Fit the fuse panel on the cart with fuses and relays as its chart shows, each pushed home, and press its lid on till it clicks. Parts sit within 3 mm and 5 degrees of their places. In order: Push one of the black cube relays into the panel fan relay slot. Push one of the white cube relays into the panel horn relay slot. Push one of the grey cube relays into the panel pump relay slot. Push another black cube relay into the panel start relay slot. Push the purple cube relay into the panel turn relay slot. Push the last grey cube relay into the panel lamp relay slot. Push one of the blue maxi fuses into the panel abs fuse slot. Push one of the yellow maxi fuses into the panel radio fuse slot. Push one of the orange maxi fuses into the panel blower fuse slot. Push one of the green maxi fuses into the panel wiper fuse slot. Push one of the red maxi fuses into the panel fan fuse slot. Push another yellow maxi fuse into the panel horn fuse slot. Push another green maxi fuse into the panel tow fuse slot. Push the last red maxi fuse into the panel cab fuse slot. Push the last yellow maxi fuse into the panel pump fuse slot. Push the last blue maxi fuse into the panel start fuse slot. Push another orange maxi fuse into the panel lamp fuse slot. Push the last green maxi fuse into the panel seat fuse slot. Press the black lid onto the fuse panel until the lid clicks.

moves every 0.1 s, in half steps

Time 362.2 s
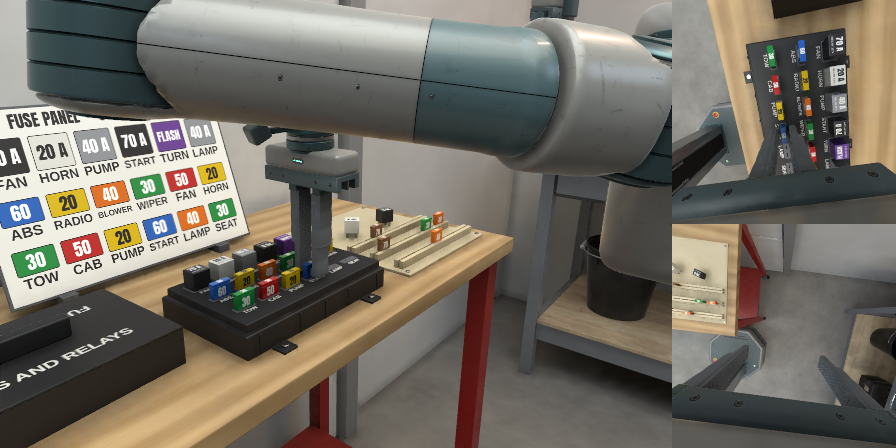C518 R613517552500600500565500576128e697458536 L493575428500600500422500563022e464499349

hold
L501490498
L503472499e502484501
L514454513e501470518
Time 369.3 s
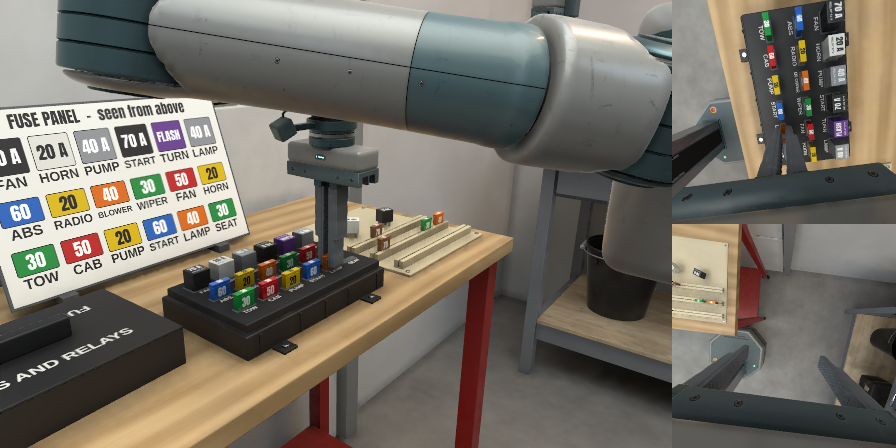C518 R614517552500600500565500576128e696458537 L500575436499600500422499563007e463496361

L501512498
L501498498
L501494498
hold
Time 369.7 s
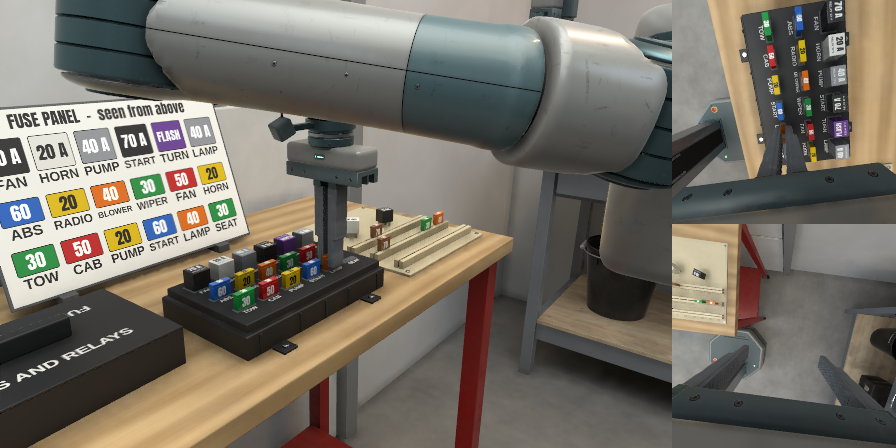C518 R613517553500600500565500576128e696458536 L500575436500600500422500563007e463496361

hold
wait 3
L501498498
hold
hold
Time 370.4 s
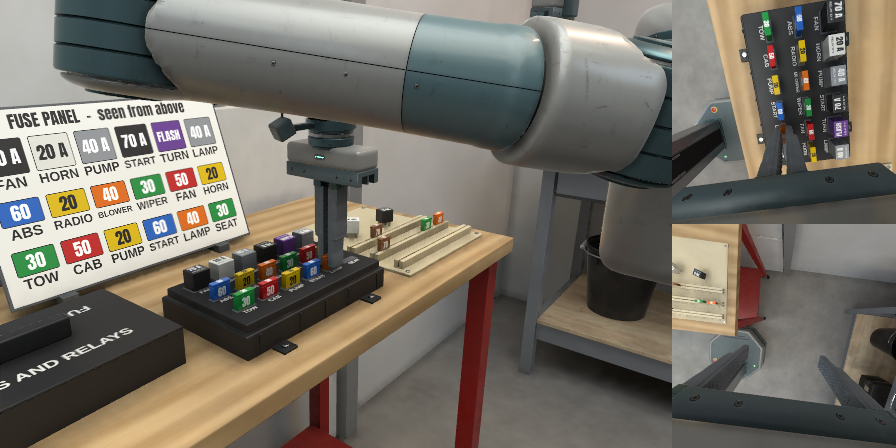C518 R613517552500600500565500576128e697458536 L500575436500600500422500563007e463496361

hold
hold
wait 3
L501498498500500500515
hold
